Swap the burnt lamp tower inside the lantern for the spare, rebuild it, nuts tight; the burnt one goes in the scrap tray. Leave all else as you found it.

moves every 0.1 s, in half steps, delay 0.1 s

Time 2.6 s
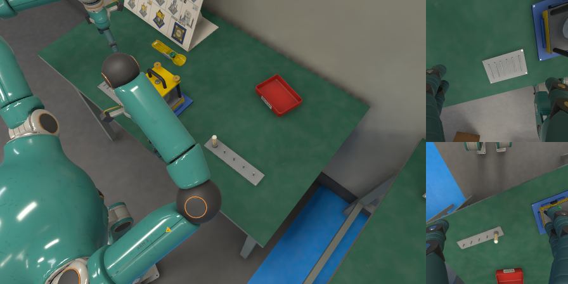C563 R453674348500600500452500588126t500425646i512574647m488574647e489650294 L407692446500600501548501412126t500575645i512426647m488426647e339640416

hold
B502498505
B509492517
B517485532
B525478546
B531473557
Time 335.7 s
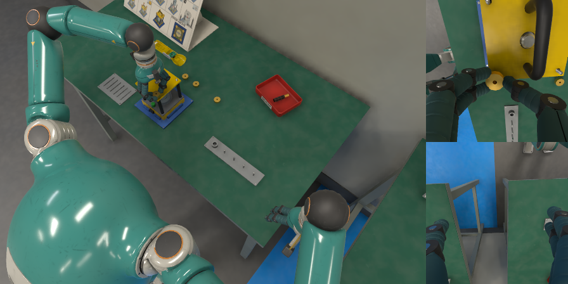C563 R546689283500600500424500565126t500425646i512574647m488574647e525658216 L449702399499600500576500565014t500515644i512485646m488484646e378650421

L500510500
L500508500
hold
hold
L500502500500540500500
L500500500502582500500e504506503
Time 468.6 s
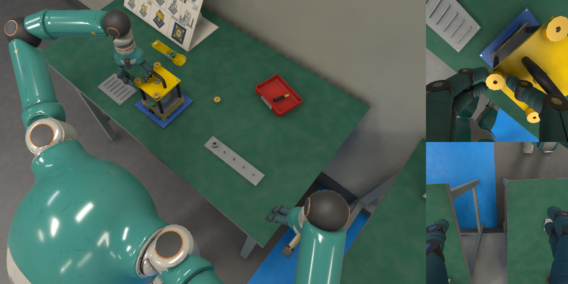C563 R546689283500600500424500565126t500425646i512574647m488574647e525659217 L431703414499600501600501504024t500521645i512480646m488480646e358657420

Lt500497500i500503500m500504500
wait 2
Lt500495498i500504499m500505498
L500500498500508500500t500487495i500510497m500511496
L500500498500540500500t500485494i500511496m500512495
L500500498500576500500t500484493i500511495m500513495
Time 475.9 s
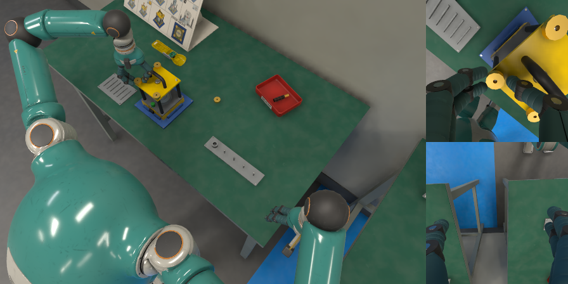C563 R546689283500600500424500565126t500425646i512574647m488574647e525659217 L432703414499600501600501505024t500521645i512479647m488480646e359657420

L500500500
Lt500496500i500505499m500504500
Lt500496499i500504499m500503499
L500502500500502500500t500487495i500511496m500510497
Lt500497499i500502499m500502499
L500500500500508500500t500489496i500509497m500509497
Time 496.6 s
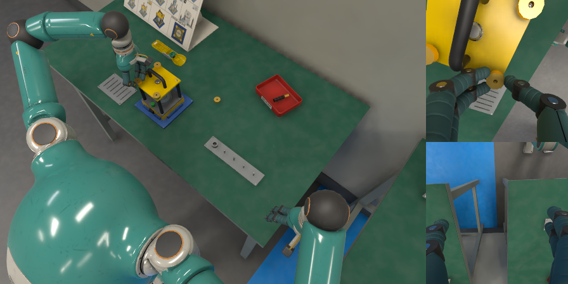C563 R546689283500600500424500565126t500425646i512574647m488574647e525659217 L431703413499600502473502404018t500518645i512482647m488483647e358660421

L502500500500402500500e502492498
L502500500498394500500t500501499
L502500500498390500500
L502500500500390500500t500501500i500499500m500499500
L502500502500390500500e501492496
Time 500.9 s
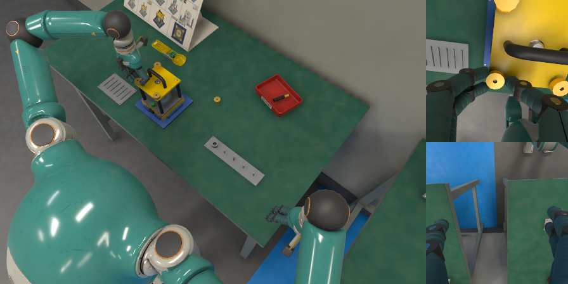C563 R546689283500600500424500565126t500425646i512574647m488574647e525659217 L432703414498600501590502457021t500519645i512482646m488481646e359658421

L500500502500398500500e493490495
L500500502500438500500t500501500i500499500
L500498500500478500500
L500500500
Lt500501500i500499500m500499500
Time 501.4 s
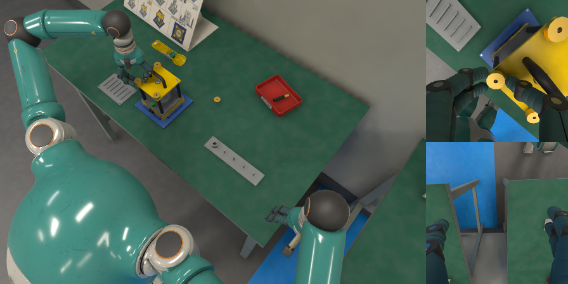C563 R546689283500600500424500565126t500425646i512574647m488574647e525659217 L431703414499600500600501505022t500520645i512481646m488481646e358657420

hold
Lt500501500
hold
Lt500493498i500506498m500506498
L500500500500502500500t500498500i500502500m500503500
Lt500497501i500503501m500504501
L500500498500522500500t500493498i500505499m500505499
L500500498500560500500t500481491i500515494m500514494
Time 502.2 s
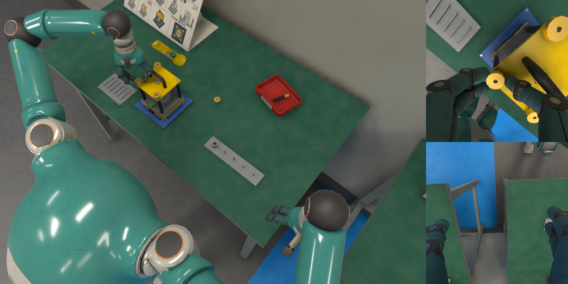C563 R546689283500600500424500565126t500425646i512574647m488574647e525659217 L431703414499600501600501498017t500518645i512482647m488483647e359657420

L500500498500590500500t500475487i500520491m500519491
L500500498500602500500t500480490i500516493m500515494
L498498500500608498500t500480491i500517494m500516494
L498498500500610498500t500481491m500515494e496502499
L498498500500610500500
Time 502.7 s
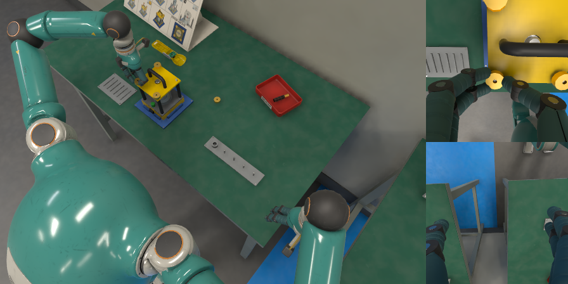C563 R546689283500600500424500565126t500425646i512574647m488574647e525659217 L431703413499600501548502412013t500515644i512485646m488486645e359659421

L498498500502610500500t500482492i500515494m500514495
L498498500500610500500t500483492i500514494m500512495
L498498500500610500500t500484493i500513495m500511496e498502500
L500498500500584500500t500485494
L500498500500540500500t500486494i500512495m500510496
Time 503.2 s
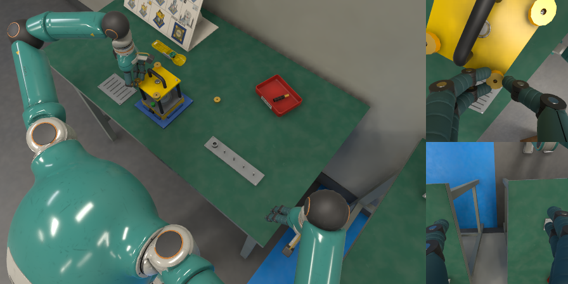C563 R546689283500600500424500565126t500425646i512574647m488574647e525659217 L431703413499600502465502406013t500515644i512485646m488486646e358660421

hold
Lt500487494i500511496m500509497
L500498500500500500500t500487495
Lm500508497
Li500510496
Lt500494497i500505498m500504498
Lt500500499i500501500m500501500
L502500500500478500500t500501500i500499500m500499500
L502500500500440500500t500502500i500498500m500497500
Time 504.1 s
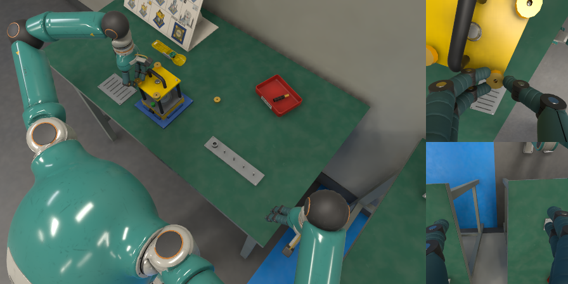C563 R546689283500600500424500565126t500425646i512574647m488574647e525659217 L431703413499600502463501407016t500517644i512484646m488485646e359660421

L502500498500410500500m500498500
L502500498500396500500e501488496
L502500500500392500500
L502498500500392500500
L502500500498390500500
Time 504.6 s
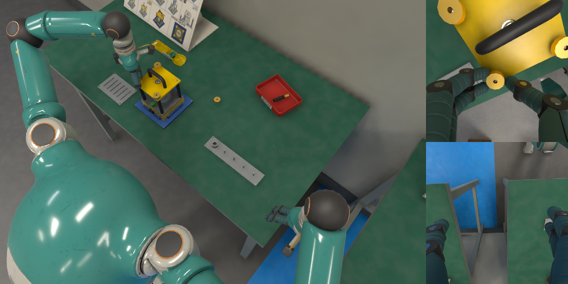C563 R546689283500600500424500565126t500425646i512574647m488574647e525659217 L431703413499600502548502412019t500519644i512482646m488482646e359658421

L500500502500390500500
L500500502500390500500
L502500502500388500500e499490496
L500500502500414500500m500499500
L500500500500460500500
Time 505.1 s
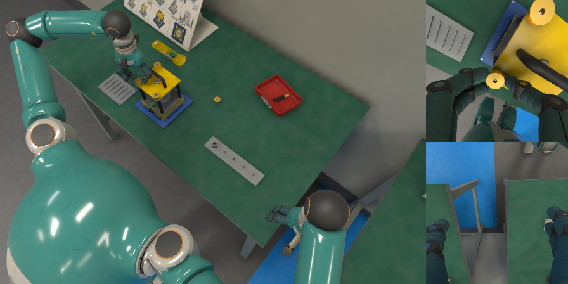C563 R546689283500600500424500565126t500425646i512574647m488574647e525659217 L432703414499600501600501495020t500519644i512482646m488482646e359657420

hold
hold
L500500500500500500500
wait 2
Lt500497501i500504500m500504500
hold
L500500500500502500500t500502501m500504500
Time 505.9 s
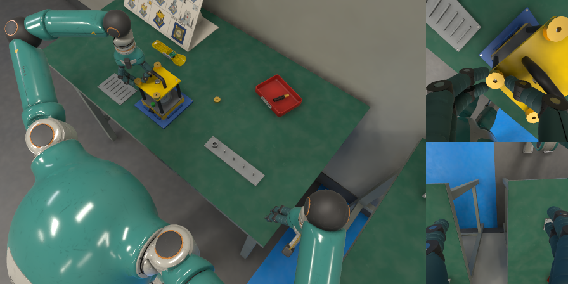C563 R546689283500600500424500565126t500425646i512574647m488574647e525659217 L432703414499600501600501505018t500518645i512483646m488482647e359657420

Lt500496499i500503499m500503499
Lt500485494i500511496m500511496
L500500500500506500500t500475487i500518492m500518492
L500500500500536500500t500473486i500520491m500520491
L500500500500568500500i500521491m500521491
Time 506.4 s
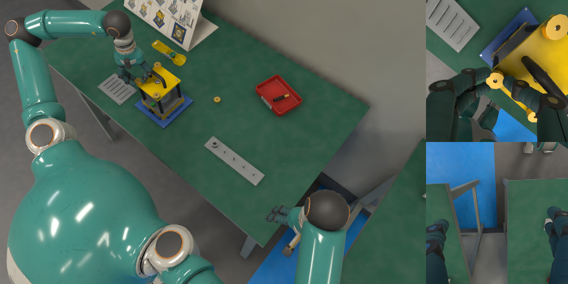C563 R546689283500600500424500565126t500425646i512574647m488574647e525659217 L432703414499600501600501492014t500516644i512484646m488484646e359657420

L498498500500582500500
L498498498500582500500
L498498498500576500500e498500500
L498498500500572500500
L498498500500570498500
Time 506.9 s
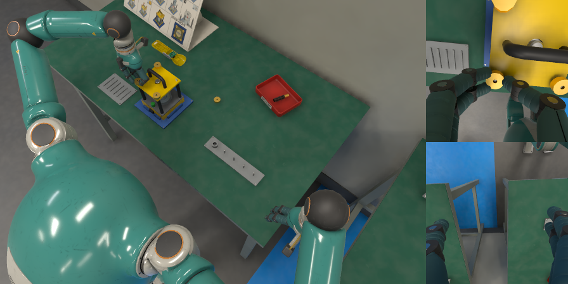C563 R546690283500600500424500565126t500425646i512574647m488574647e525659217 L431703413498600501569502427013t500515644i512485646m488485646e359658421

L498498500500570500500
L498498500500570500500
L500498500500570500500e498498500
L498498500500570500500
L498498500500570500500
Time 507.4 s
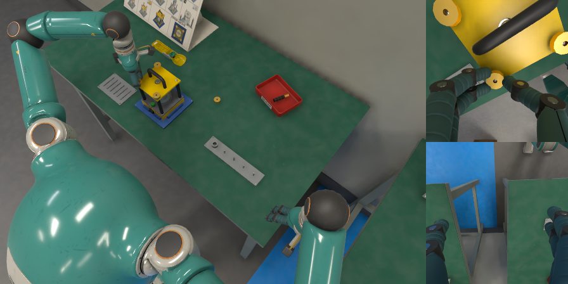C563 R546689283500600500424500565126t500425646i512574647m488574647e525659217 L431703413498600502504502400014t500515644i512484646m488485646e359659421

L500500500500568500500
L502500500500564498500i500523490m500518492
L502500500500542500500m500516493
hold
hold
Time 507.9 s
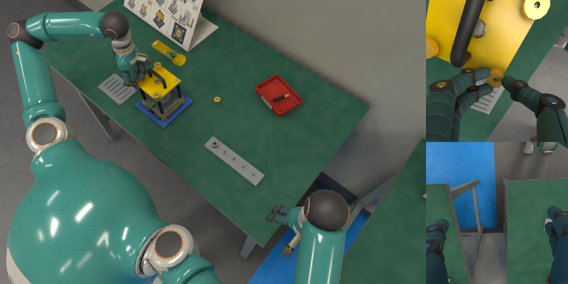C563 R546689283500600500424500565126t500425646i512574647m488574647e525659217 L431703414499600502467501406012t500515644i512484646m488488645e358660421

hold
Le497488495
Le495480491
Le495480491
Le496474489
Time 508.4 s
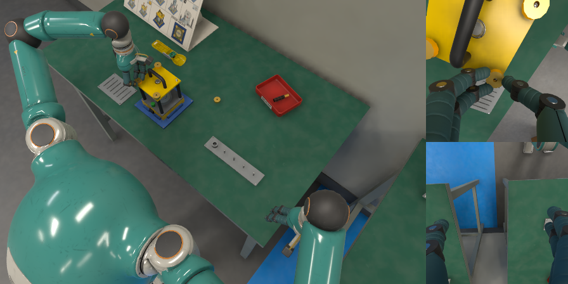C563 R546689283500600500424500565126t500425646i512574647m488574647e525659217 L430703414499600502467502406012t500515644i512484646m488488645e358657420

Le496474489
Le496476489
L504500499e496476489
Le498478490
Le498478490
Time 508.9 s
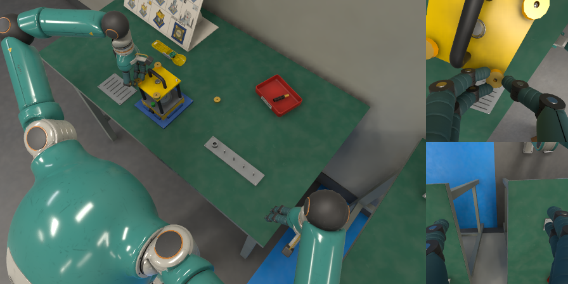C563 R546689283500600500424500565126t500425646i512574647m488574647e525659217 L430703414499600502467502406012t500515644i512484646m488488645e357651417

L504500499e498478490
Le498474488
Le500472486
hold
hold
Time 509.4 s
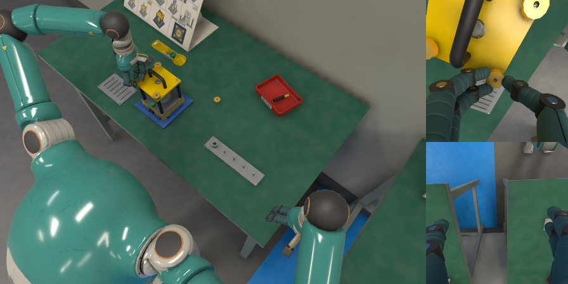C563 R546689283500600500424500565126t500425646i512574647m488574647e525659217 L430703413498600502467502406012t500515644i512484646m488488645e356645414

hold
L500500500
Li500524489m500514494
hold
hold
L500500500
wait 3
L502498498t500480490i500520491m500512495
L504498499t500492497i500508497m500505498
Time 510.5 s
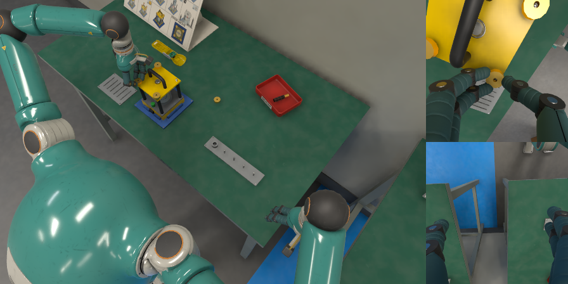C563 R546689283500600500424500565126t500425646i512574647m488574647e525659217 L430703414499600502467502406012t500515644i512484646m488488645e356645414

L504498499t500501500i500499500m500499500e501506504
L504494499t500502500i500498500m500498500e501510506
L502478498t500503500i500497500m500497500e501506504
L502456500t500503500i500496500m500497500e501504504
L504436501t500505500i500496500m500493500e510498503
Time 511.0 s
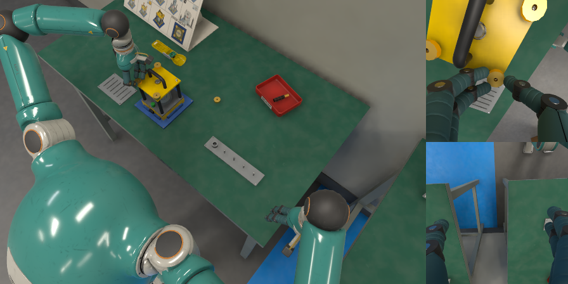C563 R546689283500600500424500565126t500425646i512574647m488574647e525659217 L431698413499600502467502406019t500518645i512480646m488484646e357647415

L508424501t500505501e521498507
L520426501500502500500m500495501e535494509
L534440501500500500500i500499500e546486507
L542466500500492500500t500501500
L544488500500486500500t500501500m500499500
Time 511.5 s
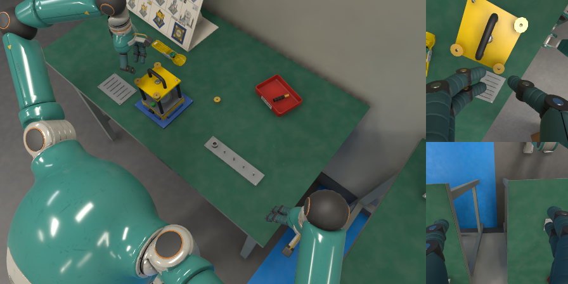C563 R546690283500600500424500565126t500425646i512574647m488574647e525659217 L437681414499600502468502405028t500523645i512477646m488478647e366644416

L548504503500476500500
L554518502500468500500
L566534502500466500500
L576548503500466500500
L582556504500466500500
